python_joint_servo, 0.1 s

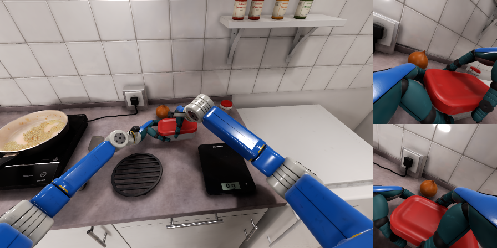R joints 48 24 -36 86 31 -67 54, 687 -7 60, 6 34 -94, 100 0 6, 96, tips 15 -10 123, 22 104 125, 3 99 126. L joints 37 32 -37 73 93 -27 25, 688 32 25, 0 -91 -42, -100 0 0, 70, tips 16 -1 124, 21 -86 125, 4 -85 126. Torso joints 644. Camera 139 -7 543, 75 -6 -65, -9 -100 0
right.servo_j([0.846, 0.423, -0.631, 1.495, 0.539, -1.170, 0.951])
right.gripper.move(0.096)
right.move_thumb(0.015, -0.010, 0.123)
right.move_index(0.022, 0.104, 0.125)
right.move_middle(0.003, 0.099, 0.126)
left.servo_j([0.654, 0.560, -0.649, 1.279, 1.620, -0.466, 0.437])
left.gripper.move(0.070)
left.move_thumb(0.016, -0.001, 0.124)
left.move_index(0.021, -0.086, 0.125)
left.move_middle(0.004, -0.085, 0.126)
torso.move(0.644)

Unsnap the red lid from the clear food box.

right.servo_j([0.845, 0.429, -0.614, 1.509, 0.557, -1.171, 0.952])
right.gripper.move(0.081)
right.move_thumb(0.014, 0.004, 0.125)
right.move_index(0.020, 0.089, 0.128)
right.move_middle(0.005, 0.085, 0.125)
left.servo_j([0.653, 0.560, -0.649, 1.279, 1.621, -0.467, 0.434])
left.gripper.move(0.055)
left.move_thumb(0.016, -0.025, 0.123)
left.move_index(0.021, -0.070, 0.124)
left.move_middle(0.004, -0.076, 0.124)
